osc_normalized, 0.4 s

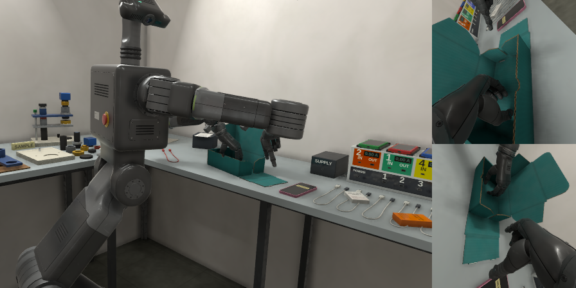R 504 -150 93, 23 -12 -97, 49 87 1, 66, tips 15 -9 124, 15 100 125, 6 43 74, -10 40 67, -21 39 60. L 499 102 20, 6 16 -99, -58 81 9, 31, tips 15 -23 125, 21 -68 124, 3 -70 125, -13 -70 122, -27 -72 109. Base. Camera -407 -1064 395, 57 80 -19, 82 -57 5

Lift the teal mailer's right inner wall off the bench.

[0.005, -0.060, -0.112, 0.023, -0.003, -0.095, 0.18, -0.001, 0.103, -0.074, 0.000, -0.090, -0.048, 0.000, 0.000, 0.000, 0.000, 0.000, 0.000, 0.000, 0.000, 0.000, 0.000, 0.000, 0.000, 0.000, 0.000, 0.000, 0.11, 0.000, 0.000, 0.000, 0.000, -0.009, 0.000, 0.000, 0.000, 0.000, 0.000, 0.000, 0.000, 0.000, 0.000, 0.000, 0.000, 0.000, 0.000]
